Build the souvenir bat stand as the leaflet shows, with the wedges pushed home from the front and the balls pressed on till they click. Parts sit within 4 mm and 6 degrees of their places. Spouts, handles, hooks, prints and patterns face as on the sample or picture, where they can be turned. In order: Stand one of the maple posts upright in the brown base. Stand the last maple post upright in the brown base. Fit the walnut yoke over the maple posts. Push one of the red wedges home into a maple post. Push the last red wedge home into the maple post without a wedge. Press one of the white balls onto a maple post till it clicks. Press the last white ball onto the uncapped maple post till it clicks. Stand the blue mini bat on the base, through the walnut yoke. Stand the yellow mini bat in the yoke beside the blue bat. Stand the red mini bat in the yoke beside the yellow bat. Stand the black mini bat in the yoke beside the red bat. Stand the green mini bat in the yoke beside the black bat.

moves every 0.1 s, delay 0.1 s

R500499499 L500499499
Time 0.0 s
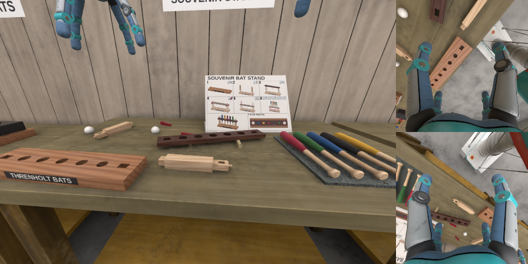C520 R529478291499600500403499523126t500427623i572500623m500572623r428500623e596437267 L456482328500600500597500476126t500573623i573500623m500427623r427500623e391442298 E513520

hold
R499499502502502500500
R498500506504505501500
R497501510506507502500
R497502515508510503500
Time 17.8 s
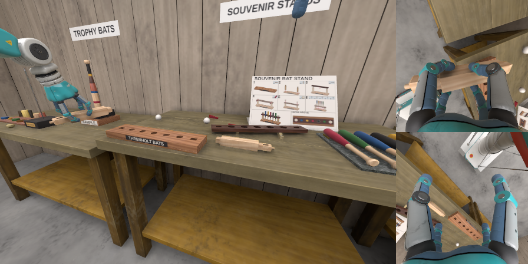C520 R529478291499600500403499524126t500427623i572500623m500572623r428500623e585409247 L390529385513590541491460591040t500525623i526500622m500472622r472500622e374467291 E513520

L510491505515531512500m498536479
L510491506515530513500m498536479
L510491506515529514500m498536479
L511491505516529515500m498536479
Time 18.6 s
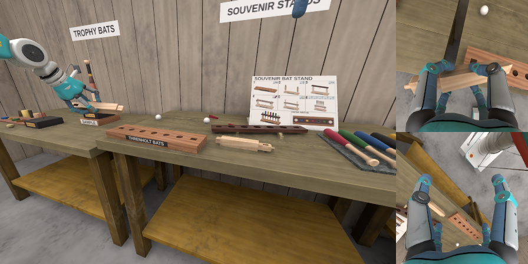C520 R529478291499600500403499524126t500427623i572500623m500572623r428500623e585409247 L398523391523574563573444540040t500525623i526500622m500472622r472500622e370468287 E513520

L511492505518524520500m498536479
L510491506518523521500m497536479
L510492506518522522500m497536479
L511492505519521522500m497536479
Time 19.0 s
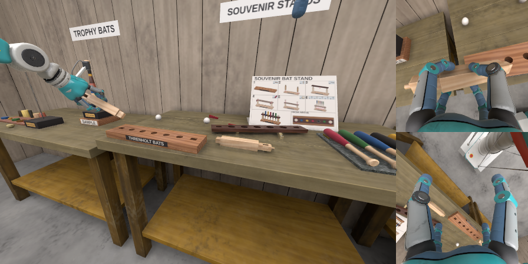C520 R529478291499600500403499524126t500427623i572500623m500572623r428500623e585409247 L404520394528562574595469490040t500525623i526500622m500472622r472500622e369470286 E513520

L511492505519520522500m497536479e501500501
L510492505519518523500m497536479
L510491506520517524500m497536479
L511492505520517525500m497536479
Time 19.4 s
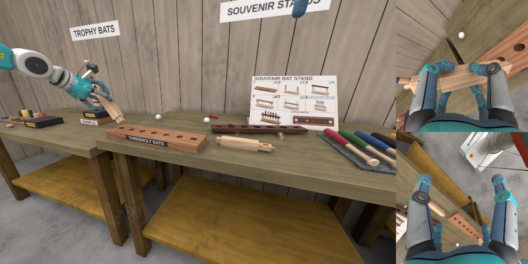C520 R529478291499600500403499524126t500427623i572500623m500572623r428500623e585409247 L408517397531550581592504462040t500525623i526500622m500472622r472500622e369470286 E513520

L511492505520515526500m497536479
L510493505520513525500m497536479
L509496505518512523500m497536479
L506502504513508517500m497536479
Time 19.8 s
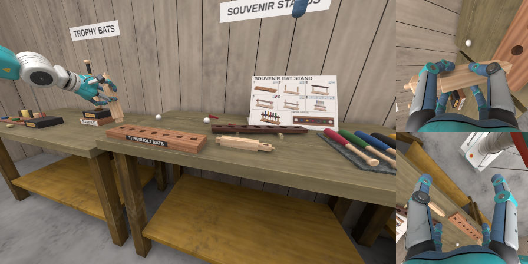C520 R529478291499600500403499524126t500427623i572500623m500572623r428500623e585409247 L413514399534537587571550451040t500525623i526500622m500472622r472500622e369476287 E513520

L503511501507504509500m497536479
L500511500503501503500m497536479
Lm497536479
L500499499m497536479
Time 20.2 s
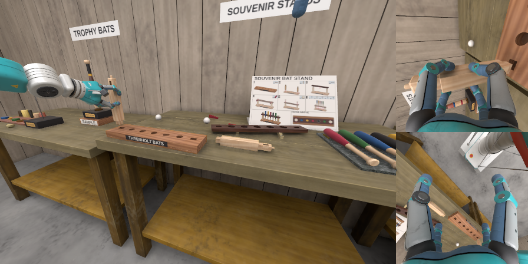C520 R529478291499600500403499524126t500427623i572500623m500572623r428500623e585409246 L415517401535531588558567454040t500525623i526500622m500472622r472500622e370484287 E513520

Lm497536479
L500499499500500500500m497536479r537500478
L500499500m497536479
L500501501499500499500m497536479
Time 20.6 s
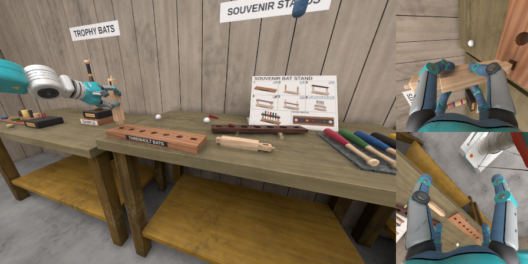C520 R529478291499600500403499524126t500427623i572500623m500572623r428500623e585409247 L415518401535530589558567454040t500525623i526500622m500472622r472500622e370484287 E513520

L500503501m497536479
L500503501m497536479
L500504500m497536479
L500504500m497536479
